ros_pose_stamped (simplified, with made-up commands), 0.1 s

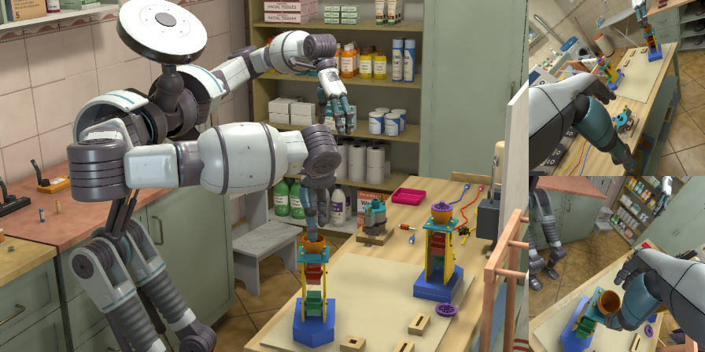R 619 -251 1121, 0 1 -100, -26 96 1, 65, tips 21 15 153, 30 100 154, 5 99 154. L 470 362 1195, 0 0 -100, -72 70 -1, 119, tips 22 14 152, 30 -130 154, 6 -130 154. Camera 1132 -1714 1784, -38 87 -33, 92 38 -4
right_pose: {position: {x: 0.6186, y: -0.2512, z: 1.1205}, orientation: {x: -0.133, y: 0.991, z: 0.003, w: 0.002}}
right_gripper: {position: 0.0648}
right_thumb: {thumb_x: 0.0212, thumb_y: 0.0146, thumb_z: 0.1533}
right_index: {index_x: 0.0301, index_y: 0.1000, index_z: 0.1544}
right_middle: {middle_x: 0.0053, middle_y: 0.0995, middle_z: 0.1545}
left_pose: {position: {x: 0.4696, y: 0.3619, z: 1.1947}, orientation: {x: -0.389, y: 0.921, z: -0.002, w: 0.002}}
left_gripper: {position: 0.1190}
left_thumb: {thumb_x: 0.0215, thumb_y: 0.0136, thumb_z: 0.1519}
left_index: {index_x: 0.0299, index_y: -0.1296, index_z: 0.1536}
left_middle: {middle_x: 0.0058, middle_y: -0.1302, middle_z: 0.1545}

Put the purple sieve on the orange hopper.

right_pose: {position: {x: 0.6329, y: -0.2431, z: 1.1345}, orientation: {x: -0.098, y: 0.995, z: 0.003, w: 0.002}}
right_gripper: {position: 0.0642}
right_thumb: {thumb_x: 0.0212, thumb_y: 0.0155, thumb_z: 0.1533}
right_index: {index_x: 0.0301, index_y: 0.1004, index_z: 0.1542}
right_middle: {middle_x: 0.0054, middle_y: 0.0994, middle_z: 0.1544}
left_pose: {position: {x: 0.4698, y: 0.3617, z: 1.1945}, orientation: {x: -0.389, y: 0.921, z: -0.002, w: 0.002}}
